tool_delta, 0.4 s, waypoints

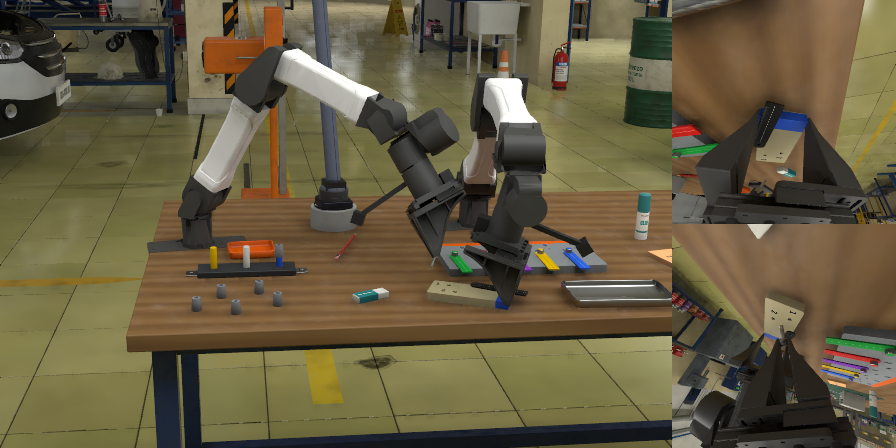R 172 499 1507, 49 81 -34, -4 40 91, 11. L 299 554 1445, -25 97 5, -32 -3 -95, 59. Camera 574, 0 29 96, 100 -1 0

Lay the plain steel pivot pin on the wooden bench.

R508507493499513470490 L500500500500500500490
